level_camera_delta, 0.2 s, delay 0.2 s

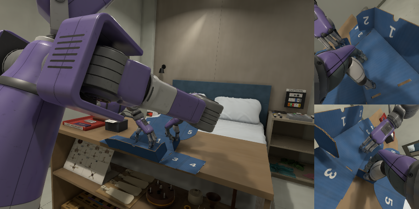R 112 318 897, 28 94 18, -83 15 54, 0, tips 11 42 124, 21 54 121, 5 54 119, -13 109 121. L -55 367 946, -6 98 18, -86 -14 49, 78, tips 15 0 124, 22 -93 125, 4 -93 126, -12 -94 122. Base. Camera 1192, 1 15 99, 100 -6 0

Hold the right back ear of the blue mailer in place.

R475523475483499491500t506527488i499488495m500491495r500500500 L493519501503500507498t500499500i502504501m500500499r500500500 B500500500
